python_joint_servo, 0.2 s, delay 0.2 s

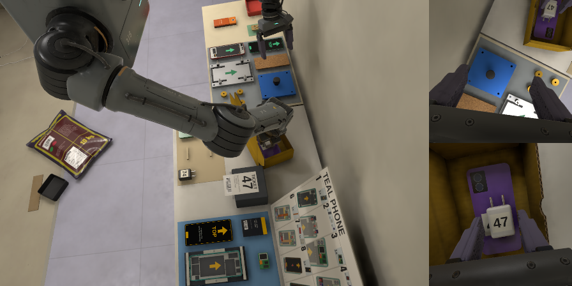R joints 64 11 -120 66 -36 4 -149, 426 -20 830, -9 31 -95, 90 43 6, 52. L joints 52 58 -72 105 -61 -13 -119, 452 241 1013, 15 -31 -94, -90 -43 0, 94. Torso joints 614. Base. Camera 415 -652 1868, -16 50 -85, 99 9 -13
right.servo_j([1.116, 0.195, -2.100, 1.146, -0.625, 0.066, -2.603])
right.gripper.move(0.052)
left.servo_j([0.903, 1.015, -1.261, 1.824, -1.056, -0.234, -2.083])
left.gripper.move(0.094)
torso.move(0.614)
base.move(0.000, 0.000, 0.000)

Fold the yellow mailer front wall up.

right.servo_j([1.278, 0.376, -2.060, 1.402, -0.712, 0.055, -2.551])
left.servo_j([0.846, 0.804, -1.322, 1.734, -0.984, -0.385, -2.049])
left.gripper.move(0.036)
